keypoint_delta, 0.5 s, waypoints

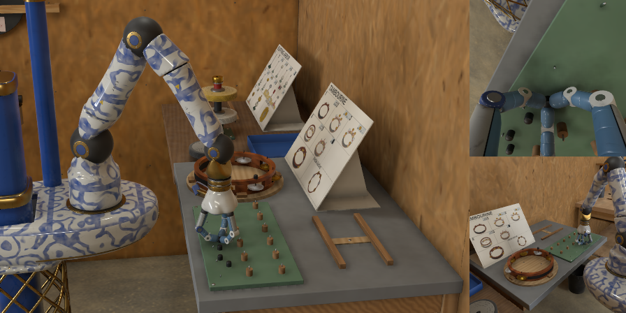R -35 840 1585, 0 100 0, 97 0 24, 8, tips 0 -12 131, 10 5 132, -11 6 132. Base. Camera 1705, 0 36 93, 100 0 0

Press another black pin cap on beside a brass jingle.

R501474502506500502492500498t500504497i493497496m507496495 B500500500
